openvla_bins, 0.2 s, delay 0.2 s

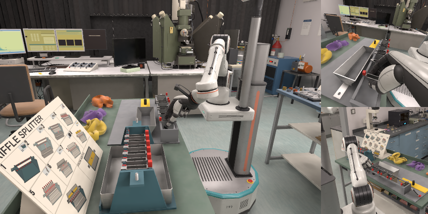R 39 74 1055, -49 81 31, -7 -40 92, 14, tips 21 47 176, 34 83 178, 9 83 178, -14 60 80, -31 59 72. Base. Camera 509, 1 -94 -35

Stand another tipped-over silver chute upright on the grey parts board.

128 128 128 128 128 128 43 128 125 128 128 132 128 128 131 128 128 128 129 128 128 129 128 128 128
